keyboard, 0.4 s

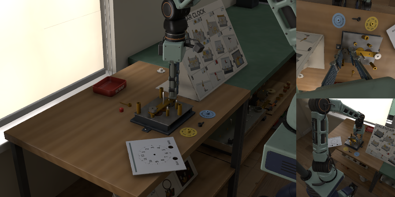R 84 594 1194, 0 100 1, -22 1 -97, 26. Base. Camera 671, 0 46 89, 100 0 0

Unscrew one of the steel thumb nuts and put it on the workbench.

> x26
